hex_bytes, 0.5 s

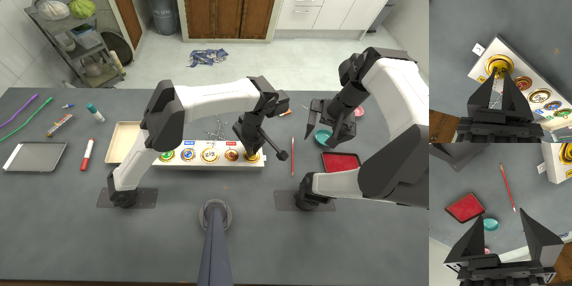R 328 485 298, -1 100 2, -93 -1 37, 75. L 133 567 296, -2 100 -1, -88 -2 -47, 20. Camera 629, 0 86 51, 100 0 0

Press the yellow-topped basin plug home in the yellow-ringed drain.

7FC8017FD8008008000005E09A45B08067E896B00E
